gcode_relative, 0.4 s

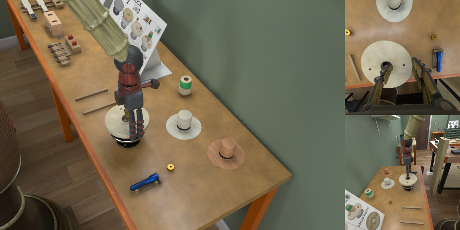R 539 -277 957, 0 0 -100, -12 -99 0, 60. Camera 208 -961 1790, 41 57 -71, 84 -54 5

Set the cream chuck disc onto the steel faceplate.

G91 G1 X-0.2 Y0.2 Z-9.0 A0.0 B0.0 C0.0 S50.0
